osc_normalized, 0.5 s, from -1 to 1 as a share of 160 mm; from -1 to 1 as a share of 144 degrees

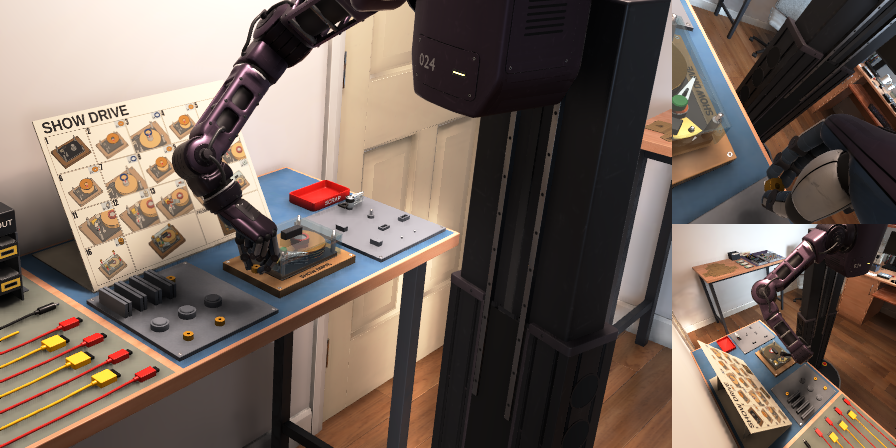R 211 -309 77, 0 0 -100, -68 73 0, 9, tips 13 28 104, 20 49 105, 6 50 105, -9 36 47, -18 35 43. Base. Camera 859 833 754, -52 -74 -41, -83 55 6

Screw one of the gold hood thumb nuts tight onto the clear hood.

[-0.190, -0.093, 0.046, 0.000, 0.001, 0.292, 1.00, 0.000, 0.000, 0.000, 0.000, 0.000, 0.000, 0.000, 0.000, 0.000, 0.000, 0.000, 0.000, 0.000, 0.000, 0.000, 0.000, 0.000, 0.000]
